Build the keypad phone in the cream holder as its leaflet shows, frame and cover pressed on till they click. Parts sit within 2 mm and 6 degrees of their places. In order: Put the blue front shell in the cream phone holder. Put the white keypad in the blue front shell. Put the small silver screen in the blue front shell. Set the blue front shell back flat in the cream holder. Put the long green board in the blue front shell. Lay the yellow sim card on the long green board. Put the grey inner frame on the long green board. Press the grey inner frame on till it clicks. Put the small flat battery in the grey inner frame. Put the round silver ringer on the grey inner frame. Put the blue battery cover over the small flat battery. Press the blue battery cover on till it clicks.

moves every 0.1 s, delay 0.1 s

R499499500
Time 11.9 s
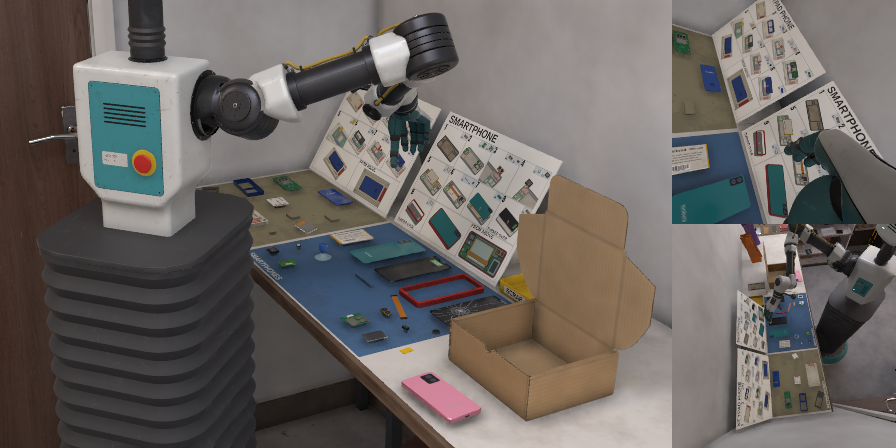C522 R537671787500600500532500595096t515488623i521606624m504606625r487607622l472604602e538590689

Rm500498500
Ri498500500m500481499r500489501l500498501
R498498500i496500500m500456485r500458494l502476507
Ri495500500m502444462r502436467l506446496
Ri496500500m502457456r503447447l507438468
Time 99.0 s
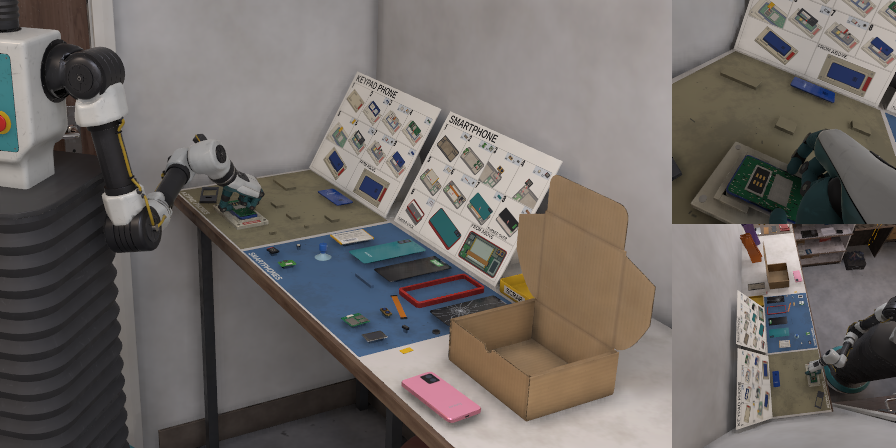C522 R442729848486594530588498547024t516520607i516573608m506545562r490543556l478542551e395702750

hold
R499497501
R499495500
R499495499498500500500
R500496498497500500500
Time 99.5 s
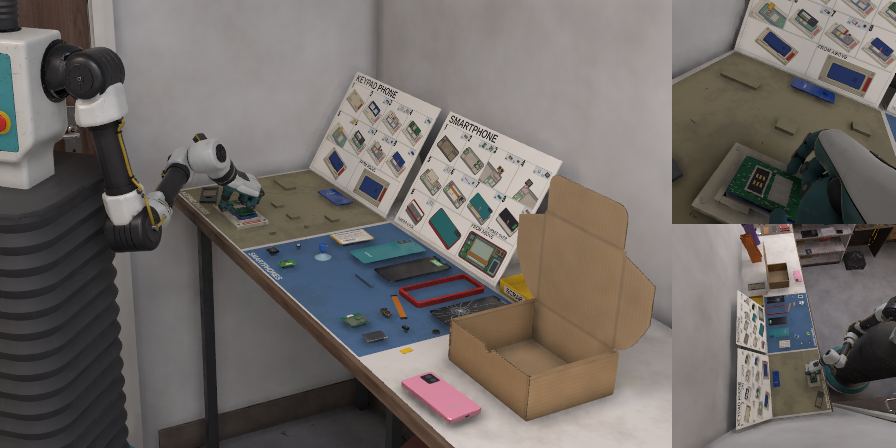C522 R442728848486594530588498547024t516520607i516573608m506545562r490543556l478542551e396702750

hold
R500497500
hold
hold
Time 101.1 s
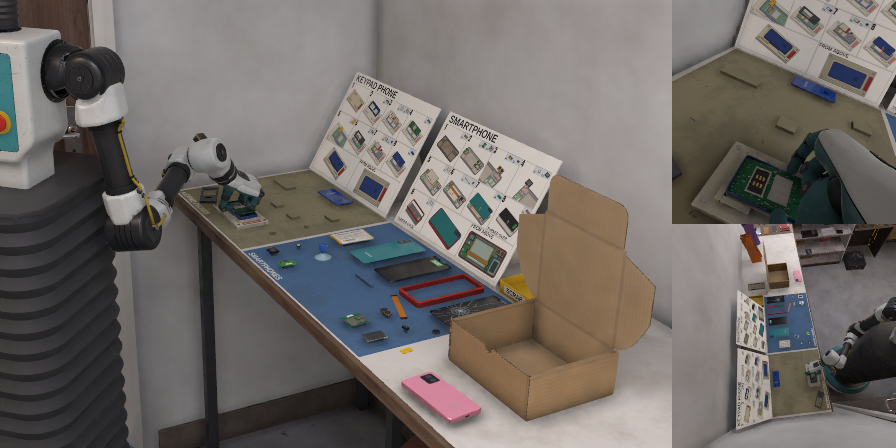C522 R442729848486595528588499547024t516520607i516573608m506545562r490543556l478542551e395702751

Rt500502499i501497499
Rt499500500i500499500
Rt499498500i500502500
Rt499497500i499503500
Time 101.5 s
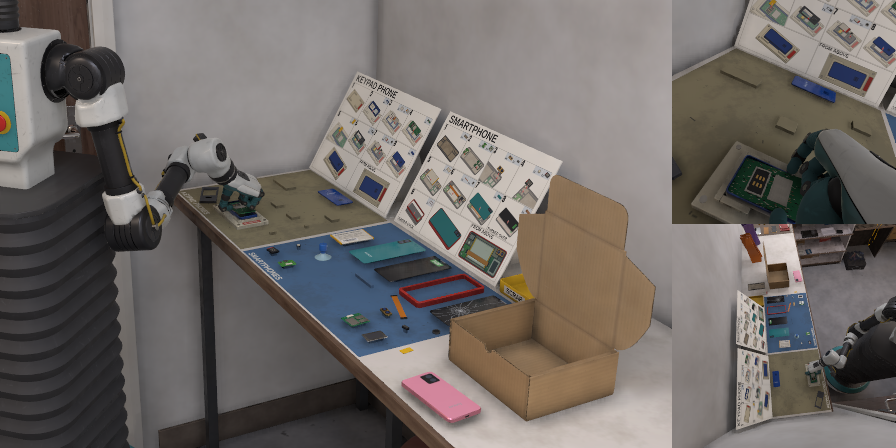C522 R442729848486595528588499547024t516520607i517573608m506545562r490543556l478542551e395702751

Rt500497500
hold
R499495497502500499500
R500488492505499497500
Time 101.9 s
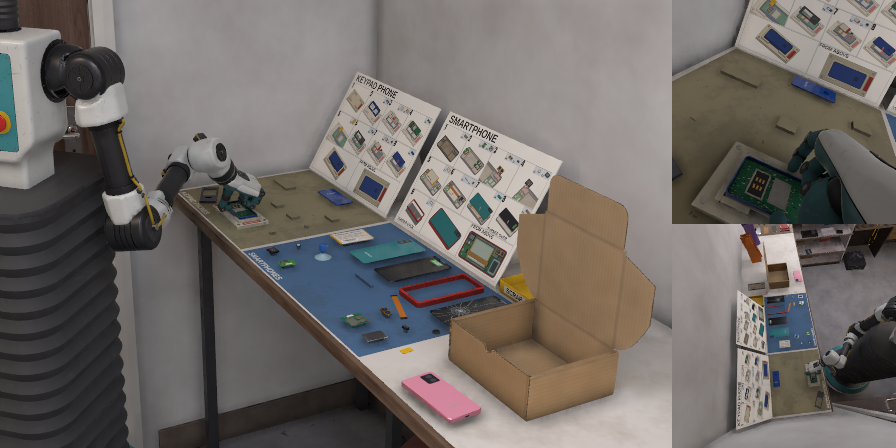C522 R442729848486595528588499547028t516517607i516576608m506545562r490543556l478542551e395702750

R502483485509499495500m500499503r500498502l500499502
R503483479514499493500t500501500m500499506r500499504l500499503
R502484476516499492500m500500507r500498507l501498506
R501486478515499492500m500500506l500499504
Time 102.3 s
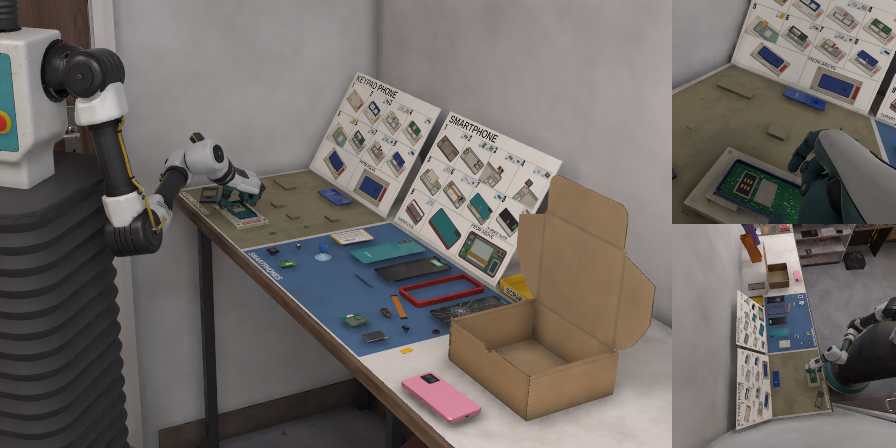C522 R444723843492591541587487547028t516517607i516576608m506544566r490542558l478541553e398699735

R500490485511499494500m500500506r500500504
R500495493r500500502l500500502
Rm500500503r500500502
Rr500499503
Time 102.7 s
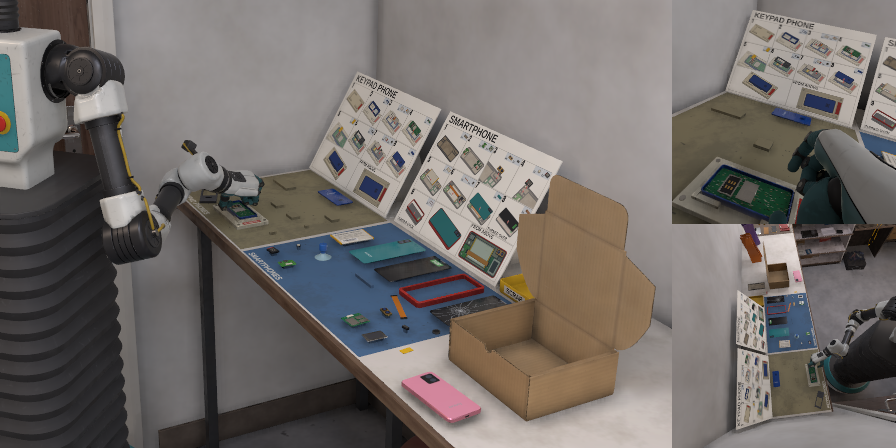C522 R444720837497585552586475545027t516518607i516576608m506544573r490541564l478540557e400696725

R499499501500500500500r500500502l501500501
R499499501r500499501l501500501 B500500499
B496497493
Rl500499501 B488493481
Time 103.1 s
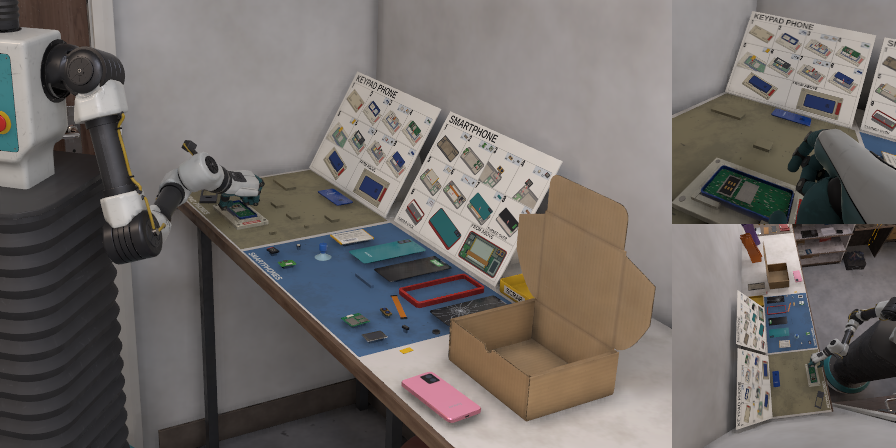C522 R445720837497585552586475545027t516518607i516576608m506544574r490540566l479540558e400696724

B479489467
B471485454
B465482444
B461480437
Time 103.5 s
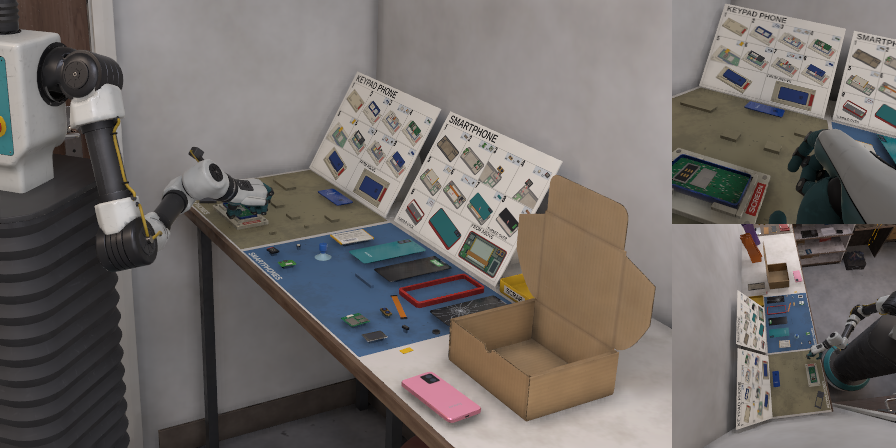C522 R456720809504585552591475534027t516518607i516576608m506544574r490540566l478539559e397695703

B458479433
B457479432
B459480435
B462481440
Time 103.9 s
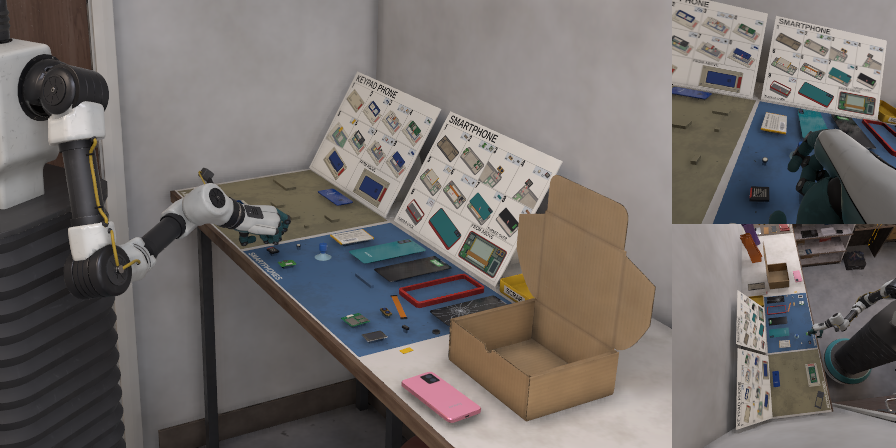C522 R466720765514585550596475515027t516518607i516576608m506544574r490540566l478539559e387696673

B469484450
B476487460
B484491473
B492495487
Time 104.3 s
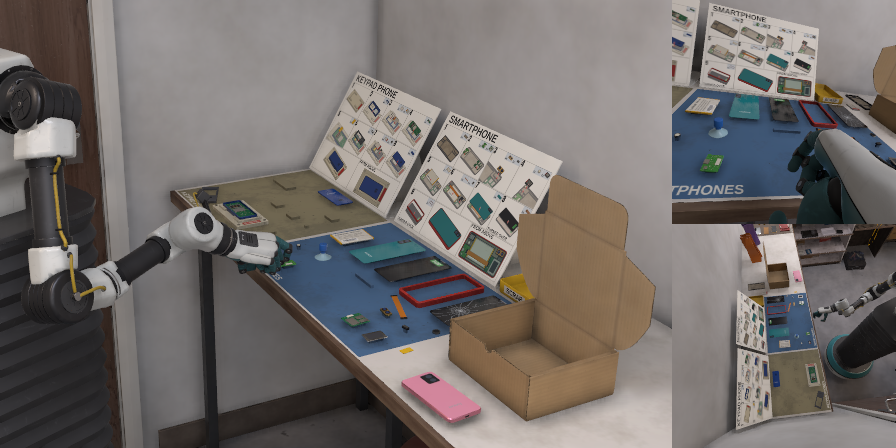C522 R467720738520585549597475504027t516518607i516576608m506544574r490540566l478539559e378696656

hold
hold
hold
hold
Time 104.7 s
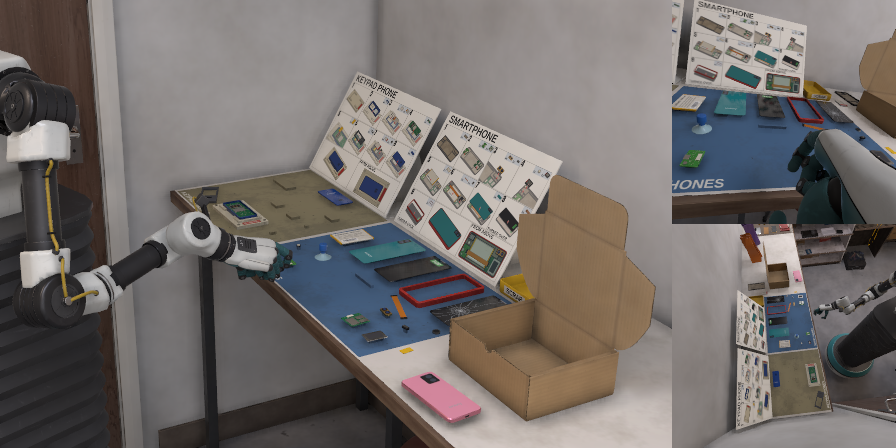C522 R467720736520585548597475503027t516518607i516576608m506544574r490540566l478539559e378696655

hold
hold
hold
hold
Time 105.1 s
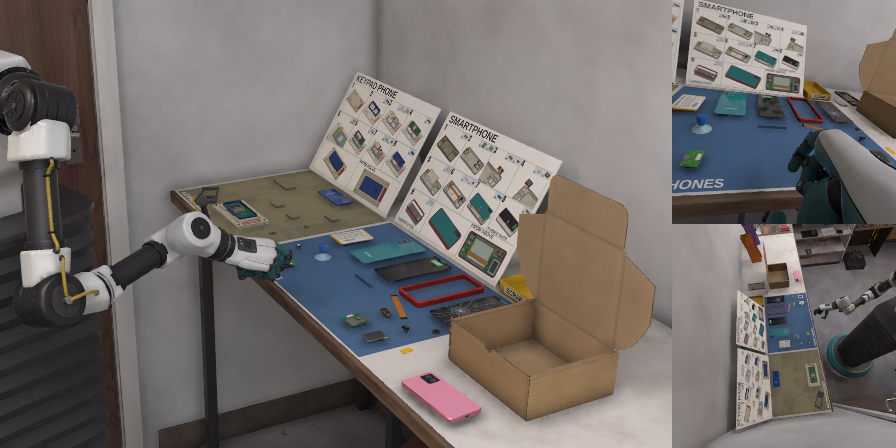C522 R467720735520585548597475503027t516518607i516576608m506544574r490540566l478539559e378696655

R508499493500503499500t501510500i501490500
R517498484499506499500t501505499i501497499
R527499472499509499500t501510498i502491497m500500498r500501498l501501499
R533498466499511498500t501505500i501495500m500500501r500501500l501500500
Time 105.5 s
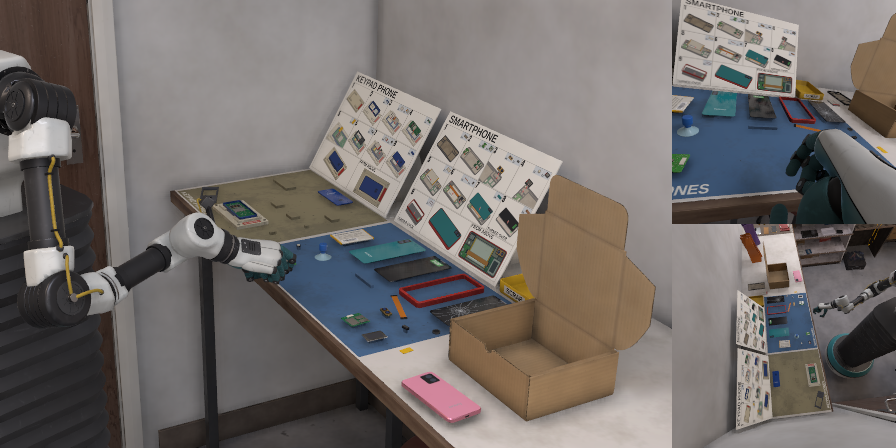C522 R473720730524585546597474496018t517524606i517570607m506544574r490540566l479539559e384692649

R537498462499512498500t501505500i500496501m500500501
R539498461499513497500t500499501i500497502r500500501
R539498461499513497500t500499500l500500501
R538498462499513497500t500501500i500498500
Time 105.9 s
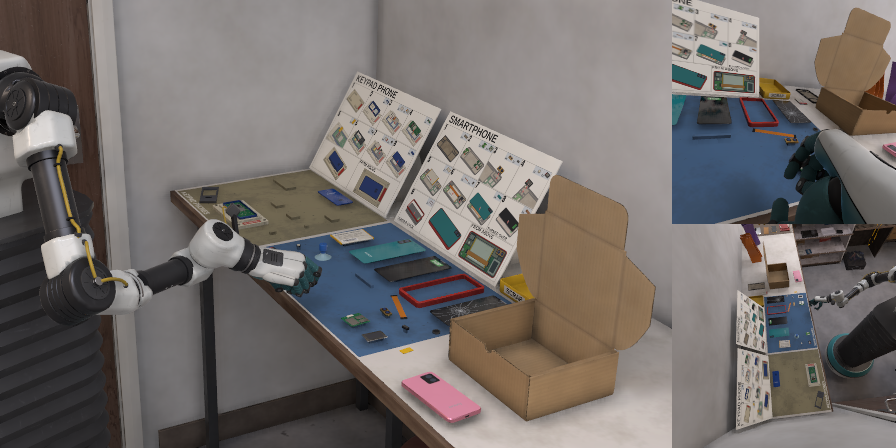C522 R489720714534585541594471481012t517527606i518565608m506544574r490540566l479539559e397681638

R538498462498513498500t500504498i501494497m500500499l500500499
R539498461498514498500t501511495i502488494m500500497r500500497l500500498
R540498460499514498500t500502499i500498499m500500499r499500500l500500499
R539497461499513497500t500498502i499504502m500500501r500500501l500500501
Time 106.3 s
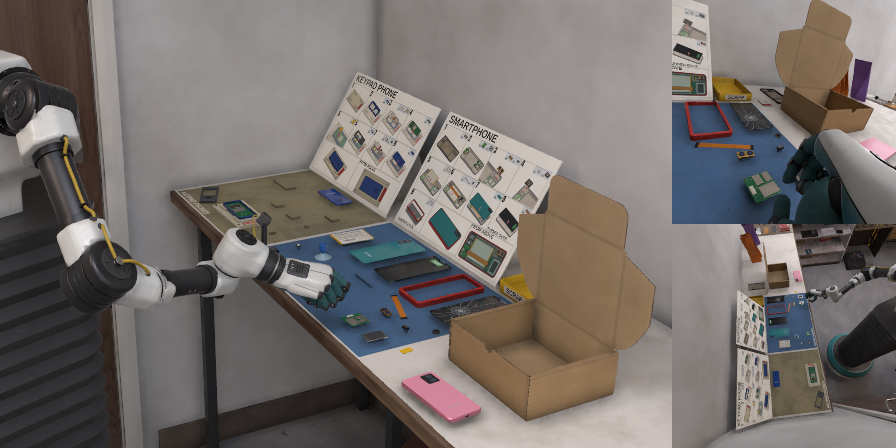C522 R507719697544584532587468463001t518534604i519558605m506544572r490540565l479539558e407673635

R538497462498512497500
R535498465498512497500
R528498472499510498500
R520498481499507499500
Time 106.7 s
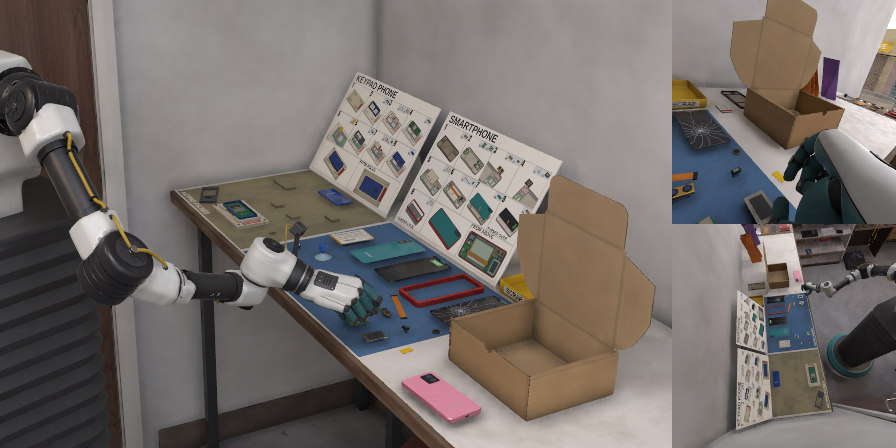C522 R519719685550583524581465453008t517530606i518564607m506544574r490540566l479539560e412671636

R510498490499504499500
hold
R499499500
hold
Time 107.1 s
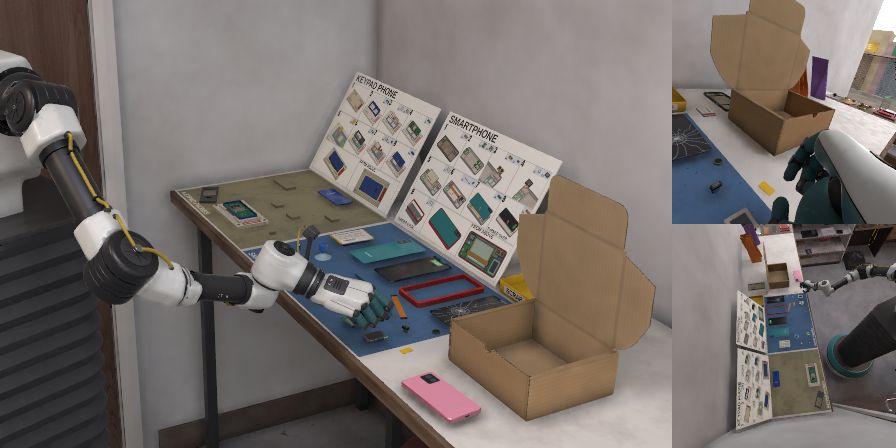C522 R522719682551583522579464450009t517530607i518564607m506544574r490540566l479539560e413671638

hold
R505501500502505504500
R511505499503510508500
R516508499504513511500
R517510499504514512500
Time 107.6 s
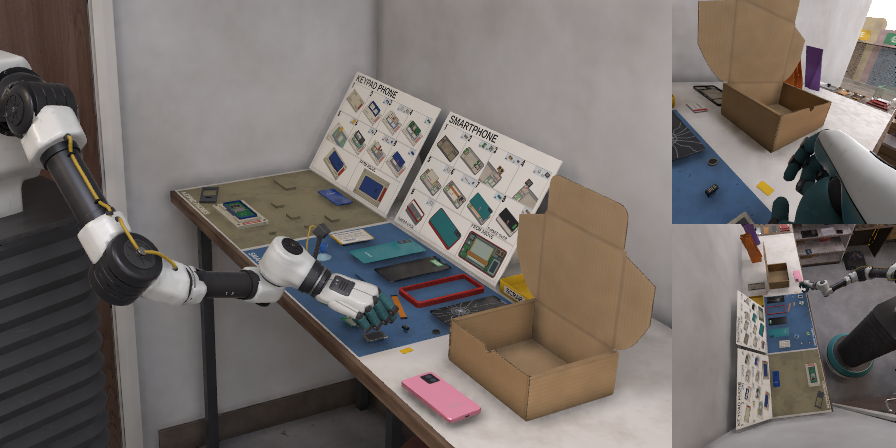C522 R525721681546586520576473441009t517530607i518564607m506544574r490540566l479539560e416676644

R517509499504515513500
R517509499504515513500
R517509499504515513500
R517509499504514513500
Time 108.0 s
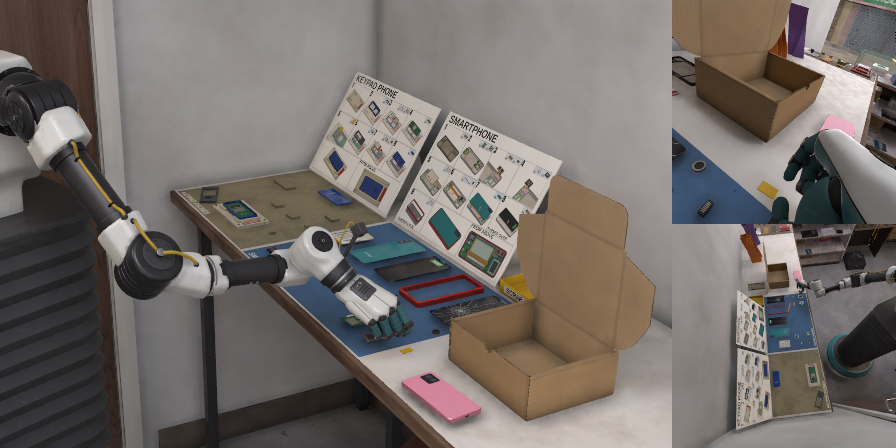C522 R532726680534592517566490426009t517530607i518564607m506544574r490540566l479539560e423679660

R514509499503513511500
R510508499502510508500
R505505500501506505500
R501500500
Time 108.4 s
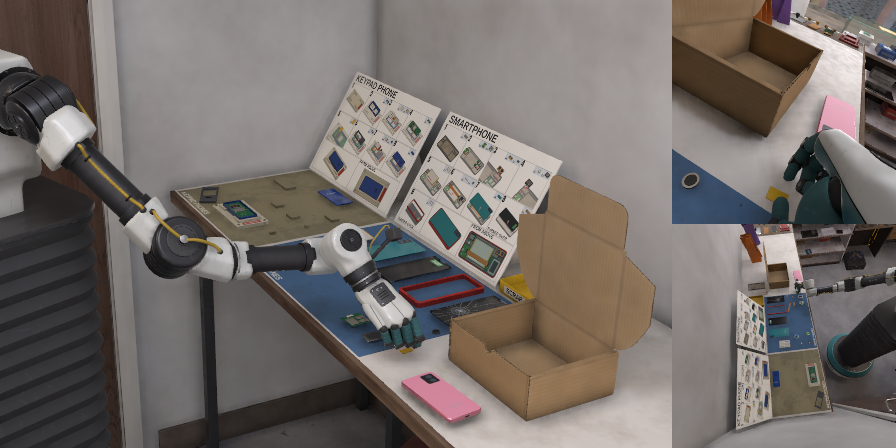C522 R537730680524596517556500417009t517530607i518564607m506544574r490540566l479539560e431677675

hold
hold
hold
hold
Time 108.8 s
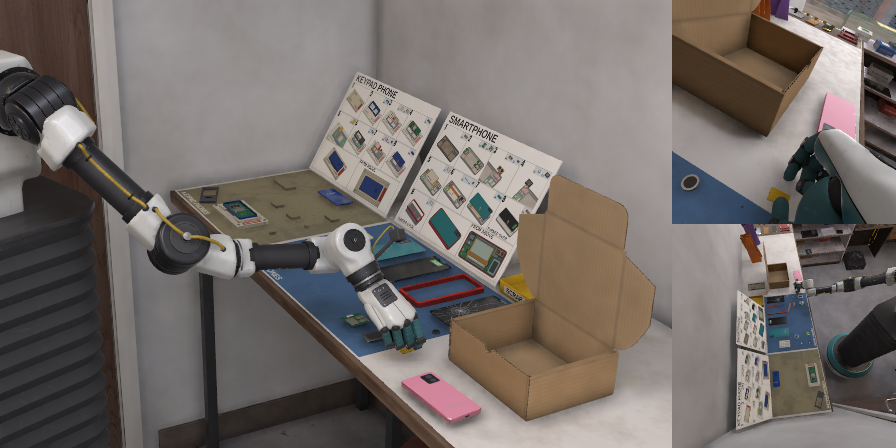C522 R537730680524596516556500417009t517530607i518564607m506544574r490540566l479539560e431677675

hold
R498497500
hold
hold
R499497500
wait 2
R498499500
R498502500
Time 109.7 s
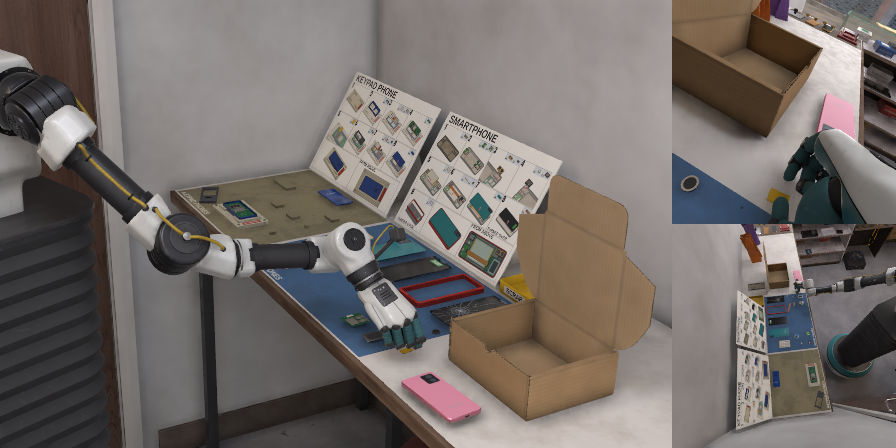C522 R537730680524596516556500417009t517530607i518564607m506544574r490540566l479539560e431677675

R498504500
R499504500
R499504500
R498504500
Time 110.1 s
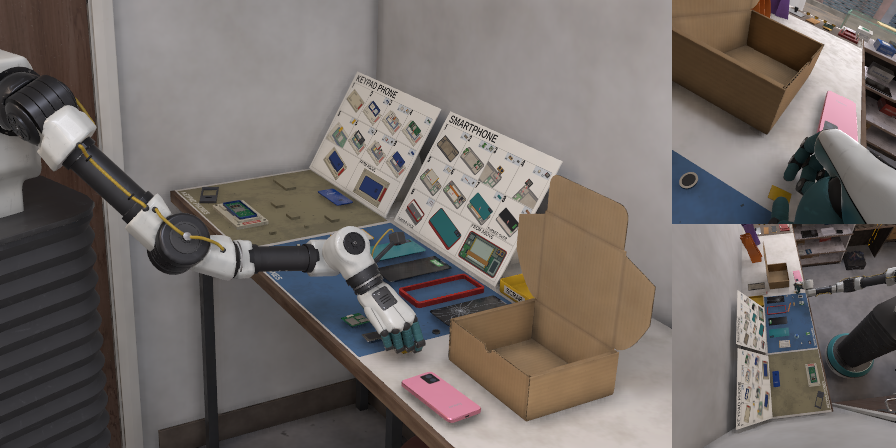C522 R537732680524596517556500417009t517530607i518564607m506544574r490540566l479539560e431677676

R498504500
R498504500
hold
R498500500
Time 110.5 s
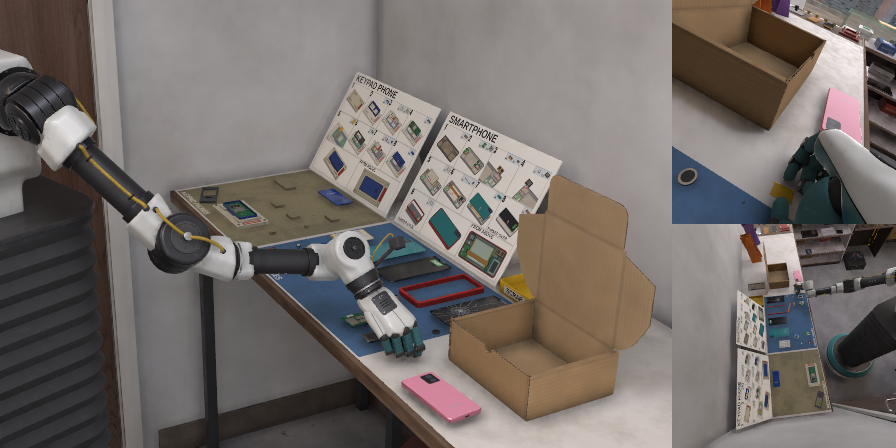C522 R537734680524596516556500417009t517530606i518564607m506544574r490540566l479539560e431678677

R498498500
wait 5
Rt500505500i501496500
hold
Ri501495500
R499498500i500495500
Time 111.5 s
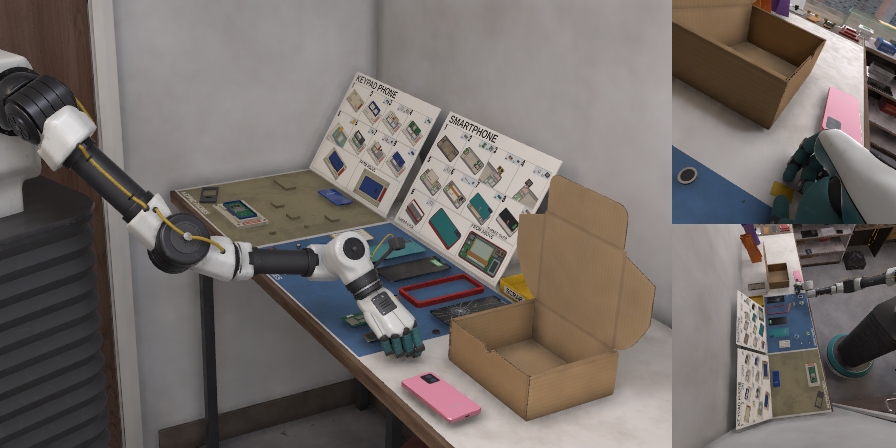C522 R536734680524596516556500417003t518534606i519560608m506544574r490540566l479539560e431678677

Rt500501500i500496500
Rt500501500i500495500
Rt500502500i501495500
R498499500t500501500
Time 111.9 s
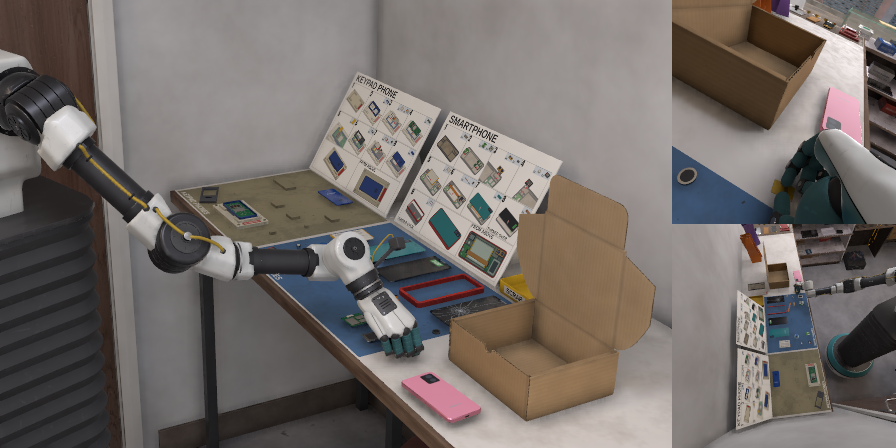C522 R537734680524596516556500417000t518535607i519555608m506544574r490540566l479539560e431678677

R498500500t500500499i500500499
Rt500501499i500500499m500500498r500500498l500500498
Rt500501499m500500497r500500497
Rt500502499i500498500l501500497
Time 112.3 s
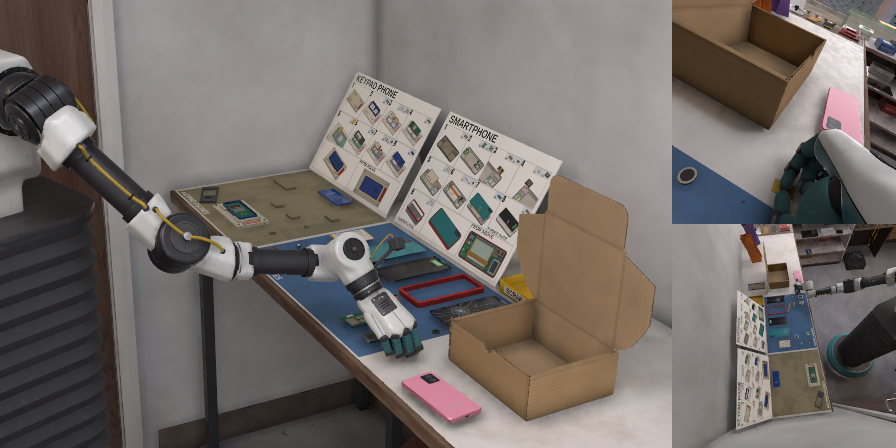C522 R536735680524596516556500417000t518536606i519553606m506544573r490540565l479539559e431678677

Rt500502499m500500497r500500497
R499499500m500500497r500500497l501501498
R499500500t500502499m500500497l500500498
Rt500502500m500500497r500501498l500501498
Rr500501498
Ri500500501l500501499
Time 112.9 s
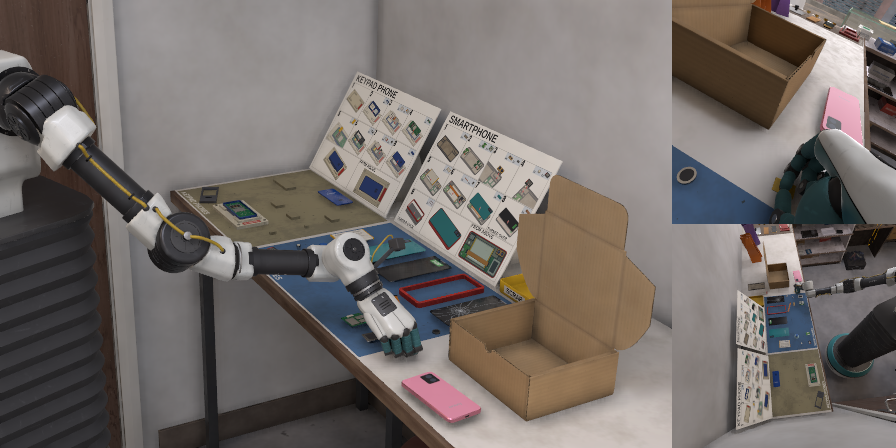C522 R536735680524596516556500417000t518537605i520551606m506544567r490541560l479540555e431678678

Rt500502500i500499501
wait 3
R499498500i500501500
Rt500496500i499508501m500500502r500500502l500500502
Rt499491501i498516502m500501504r499500504l500499504
Rt499488502i497517502m500500505
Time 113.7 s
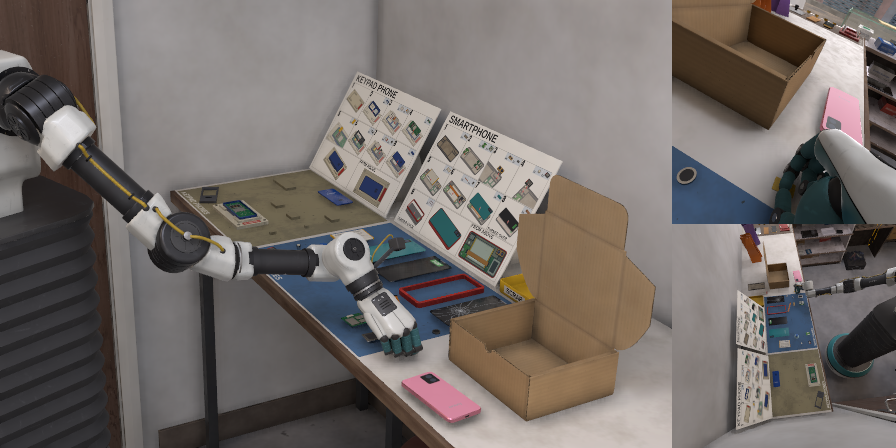C522 R537735680524596516556500417000t518537605i519553606m506544568r491541561l478541555e431678677

Rt499489501i497516501m500501504r499501503l500500502
Rt499492501i498511501m500500502r500500502l500500502
Ri499508500m500500503
Rt500496500
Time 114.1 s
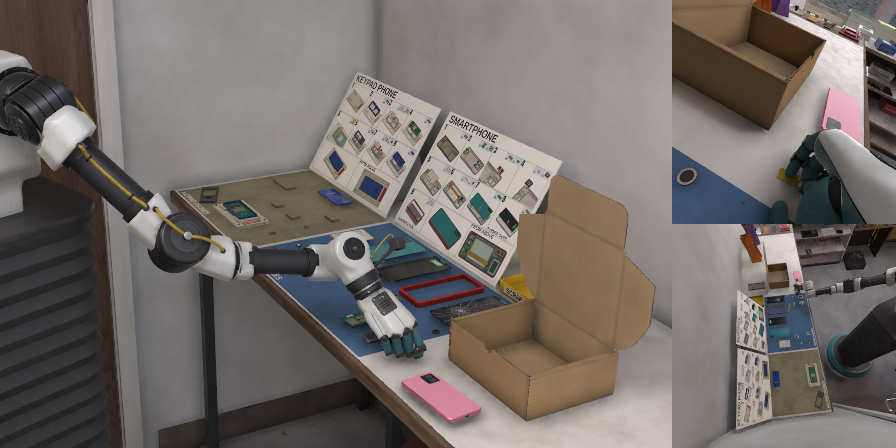C522 R537734679524596516556500417017t517525606i517571607m506544573r490541565l478540559e431677677

R498498501r500499501l501499501
R498495502i500501501
R498493502i500500502
Ri500498501
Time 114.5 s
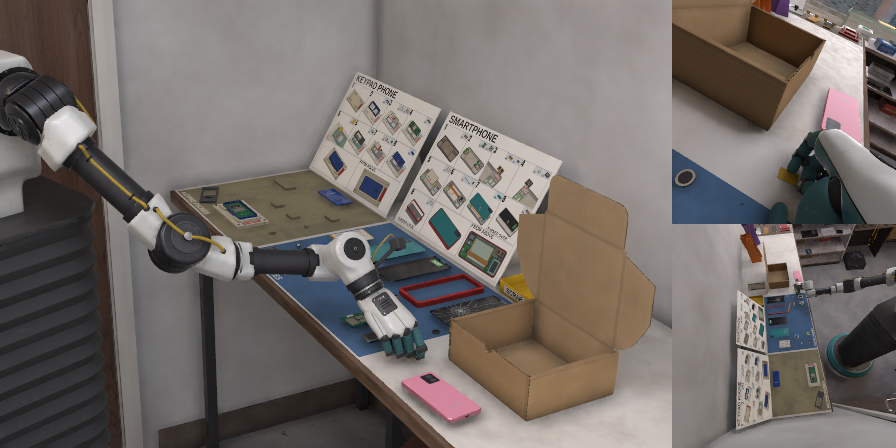C522 R537734680524596516556500417020t518524606i517574607m506544575r490540566l479539560e431677677

Rt499498500i500496500
R498497500i500496499
Rt499500500
Rt499501500
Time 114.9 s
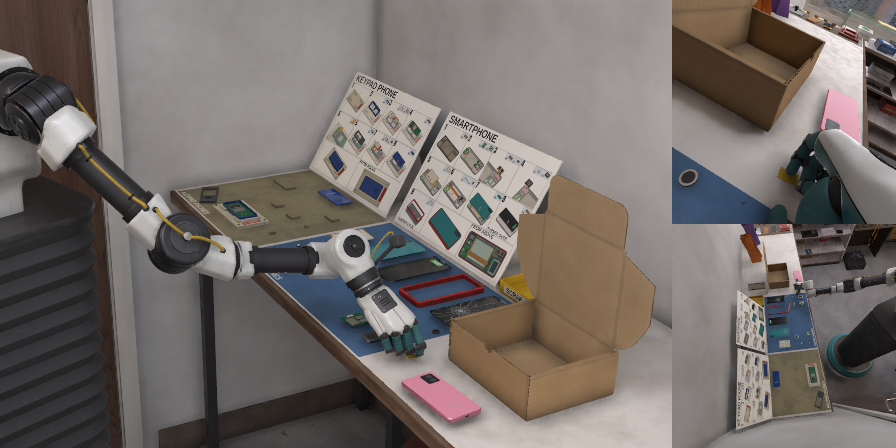C522 R536733680524596516556500417020t517522606i517570608m506544575r490540566l479539560e431678676

R499496500t499497501i500503500
R499489500
R498480500
R497473499500500499500t500500499
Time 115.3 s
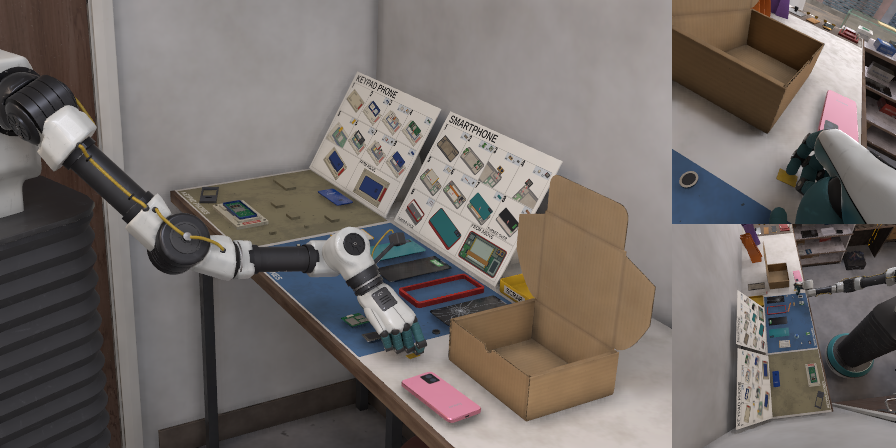C522 R537730680524596516556500417023t516520607i517573608m506544575r490540566l479539560e431677675

R494472499500500497500t500501499
R487479497499501491500
R479488495498501486500
R474495494498502483500
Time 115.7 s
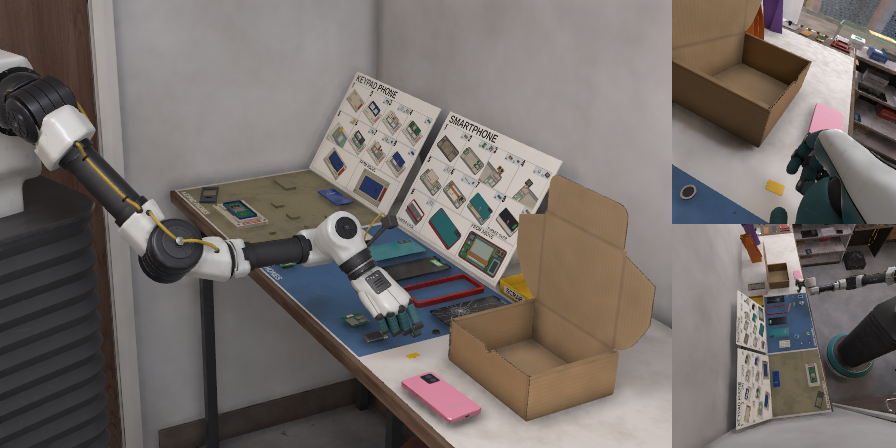C522 R533722679534593515554493416023t516521606i517573608m506544575r490540566l479539560e426678663

R474496495498501482500
R477497496499501484500
R481498497499501487500
R489498498500501492500
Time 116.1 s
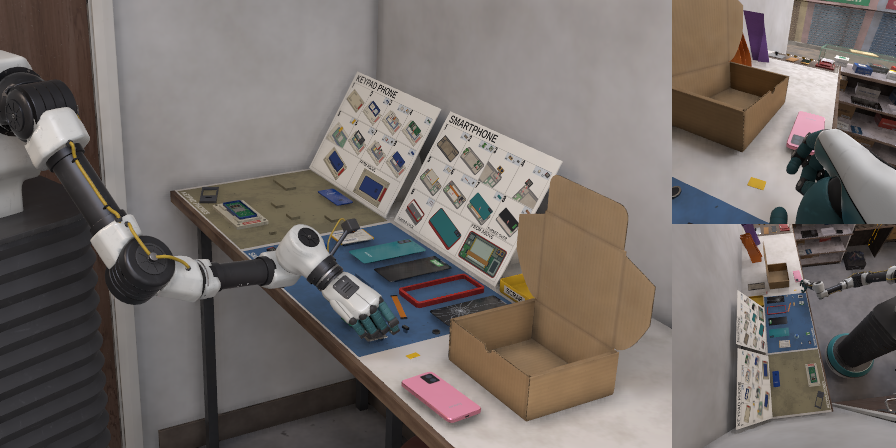C522 R525721676554583512550480416022t516521606i517573608m506544575r490540566l479539560e416680652

R495499500
hold
hold
hold
hold
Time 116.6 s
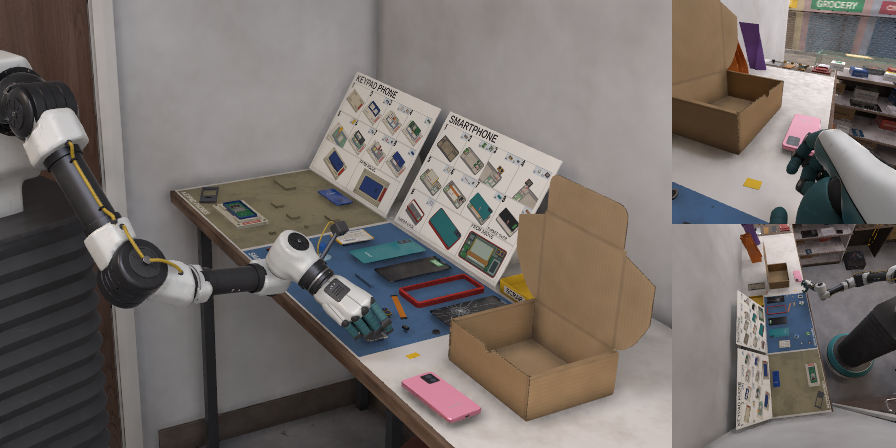C522 R524721676556582512549479415022t516521606i517573608m506544575r490540566l479539560e415680651

hold
R500499500
hold
R499499501
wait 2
R508504499500499505500t501505500i500495500
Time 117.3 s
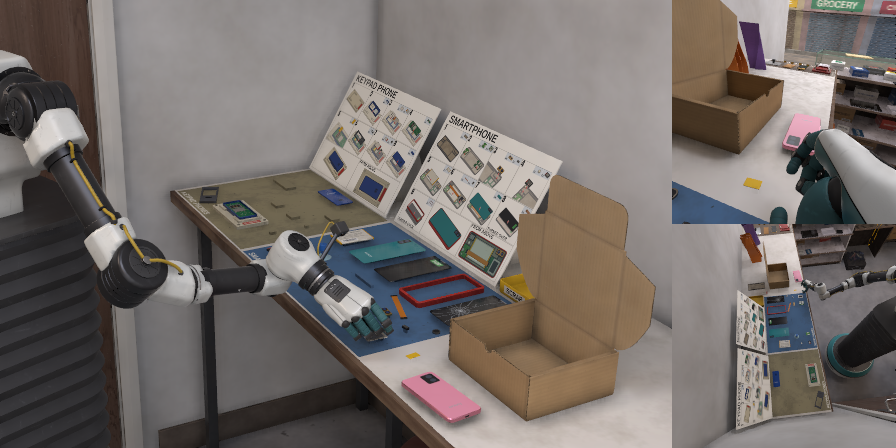C522 R524721676556582512549479415022t516521606i517573608m506544575r490540566l479539560e415681651

R518510498501498511500
R527514498501498516500
R528516498501498518500i500495500
R528516498501498518500t500501500
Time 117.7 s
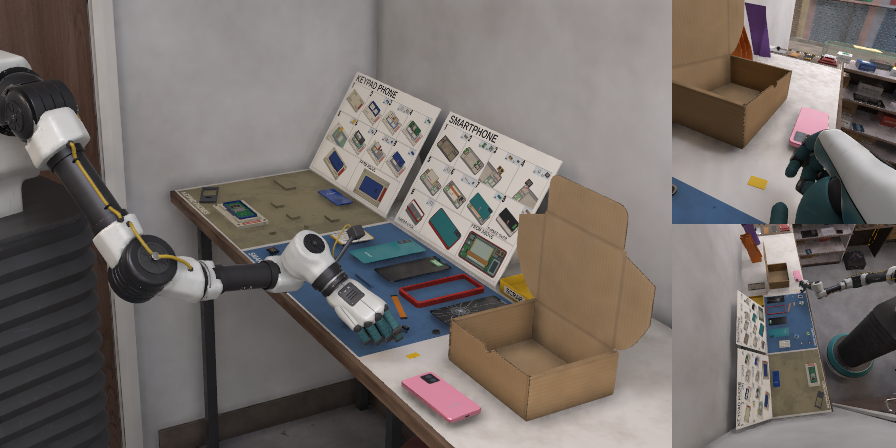C522 R531726675543589514553488416016t517525606i517568608m506544575r490540566l479539560e423680661

R525515498501498516500t500502500i500497500
R516514500501499511500t500503500
R506513501501499505500t500501500i500499500
R499508500t500504499i501494498m500500498r500500499l500500499
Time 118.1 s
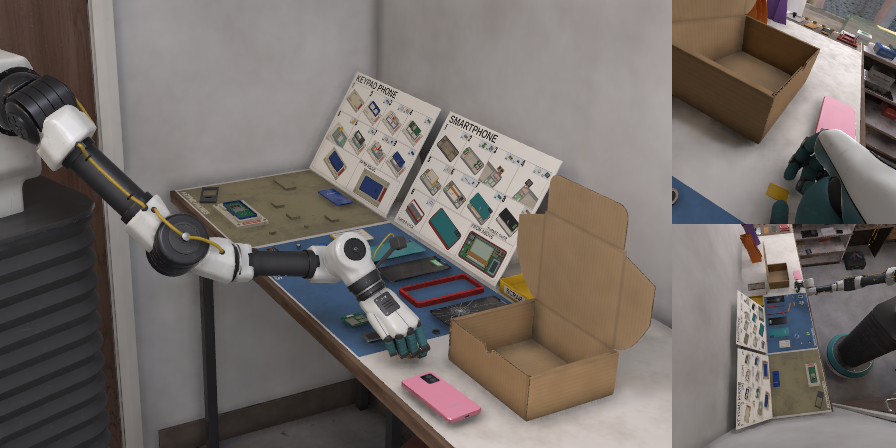C522 R539733675525595517556500417011t517528606i517565608m506544575r490540566l479539560e433676676

Rt500501500i500498499m500500499r501500500
Rt501505499i501495498m500500498r500500498l500501498
Rt500501501i500503501m500500501r500500501l500500501
Rl500500501
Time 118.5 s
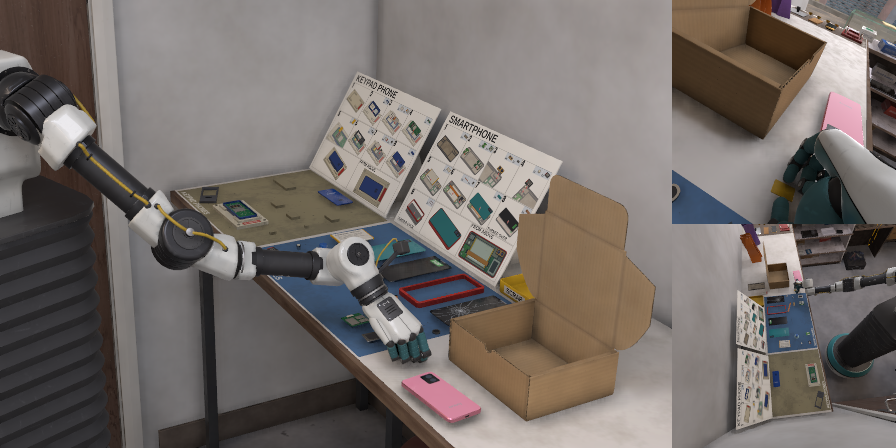C522 R539735675525595517557500418007t518530605i518561606m506544573r490540565l479539558e433676677

Rt499503501i500497501
Rt500504501i500496501
hold
Rt500504500i501495500
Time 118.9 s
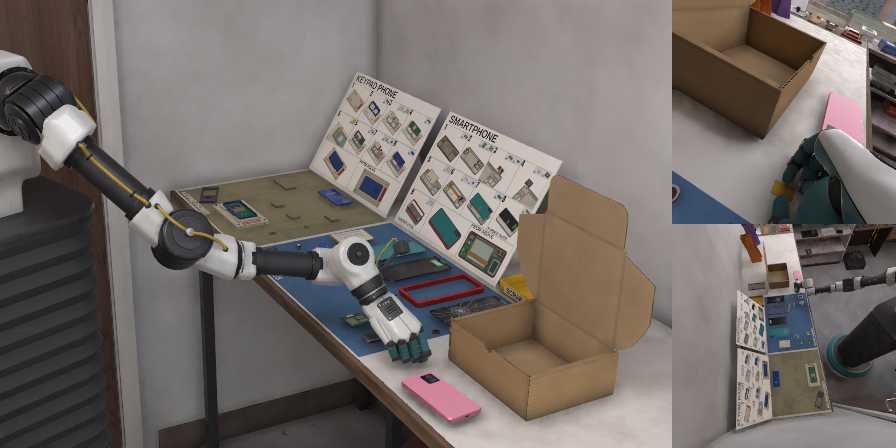C522 R539734675525595517557500418004t518533606i518560608m506544574r490540566l478539560e433676677

Rt500499500i500499500
Rt500501499i500498499m500500499r500500499l501500499
Rt500502498i500498498m500500497r500500497l501500497
R498500500t500503499i501497499
Rm500500497r500500497
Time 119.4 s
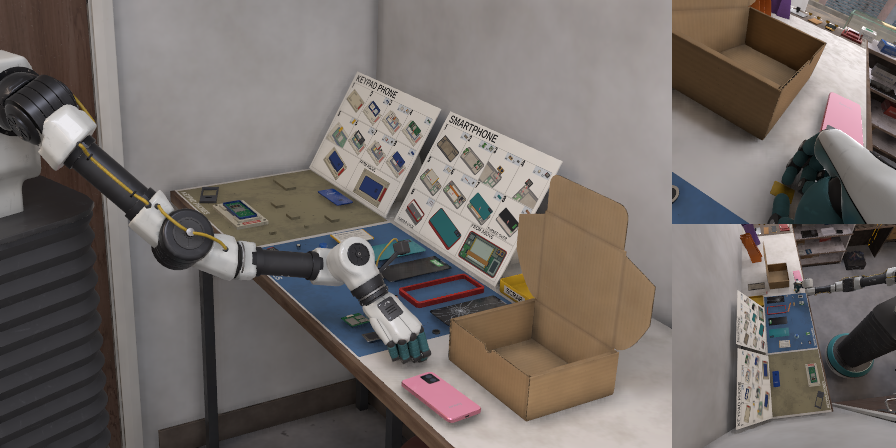C522 R539734675525595517557500418003t518533606i518559608m507544572r490540564l479539557e433676677

Rm500500497r500500497l500500497
hold
R499498500m500500497r500501497l500501498
R498493500
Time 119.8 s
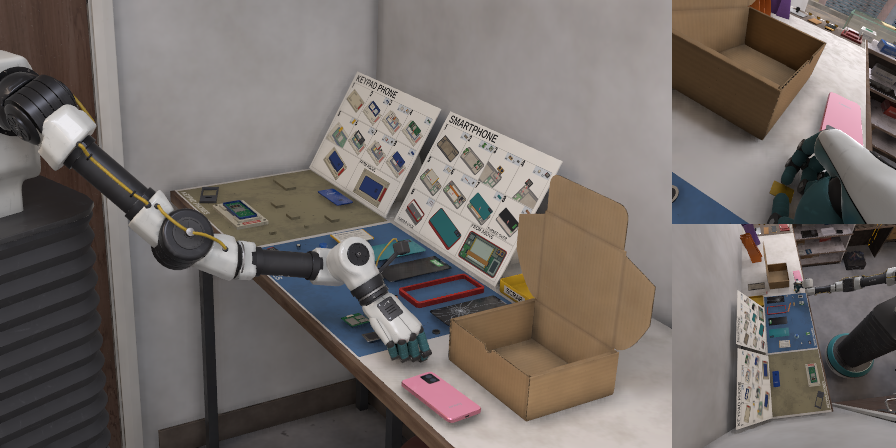C522 R539734675525595517557500418003t518533606i519559608m507544569r490540561l479539555e433676677

R498486501
R497473503i500498499m500500499r500501499
R494463507500501500500r500501500
R489462515500505500500m500500501
